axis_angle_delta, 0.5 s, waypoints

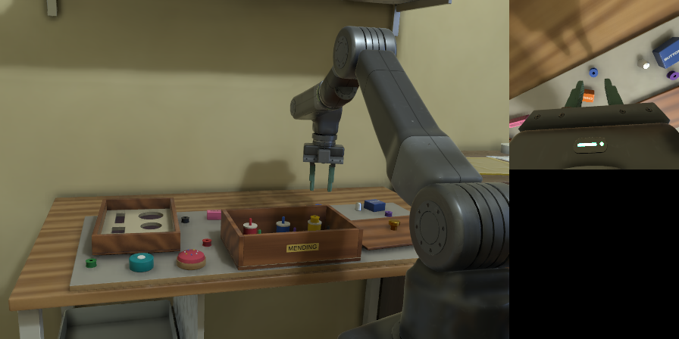R 706 -285 80, 0 0 -100, -61 -80 0, 39. Base. Camera -307 580 421, 82 -52 -22, -53 -85 4

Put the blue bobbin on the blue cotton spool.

position: 0.4 -0.1 -5.2; rotation: -0.64 -0.77 0.06 0.3
base: 0.0 0.0 0.0
